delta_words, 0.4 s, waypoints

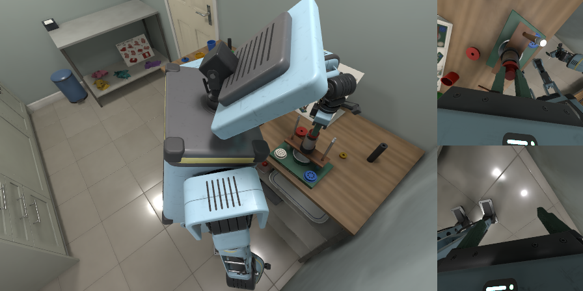R 68 1323 137, 0 100 0, 13 0 -99, 110. L 330 636 527, -3 100 2, -52 0 -85, 21. Base. Camera 1716, -6 80 60, 100 8 0

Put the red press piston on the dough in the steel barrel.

R right 0 L down 14 close 3 B500500500
